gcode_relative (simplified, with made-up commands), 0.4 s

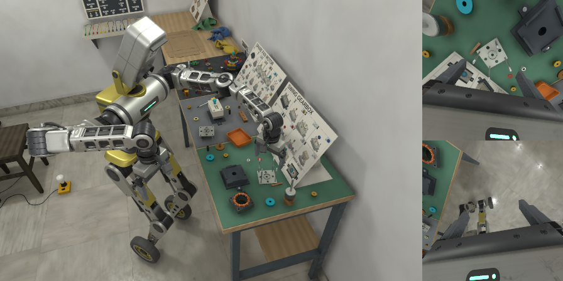R 380 -309 293, 0 0 -100, 0 -100 0, 110. L 608 125 114, 0 0 -100, -97 22 0, 110. Base. Camera 890 -757 1055, -40 63 -67, 86 50 -5

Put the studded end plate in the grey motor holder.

T2 G91 G1 X-0.5 Y-0.6 Z-36.1
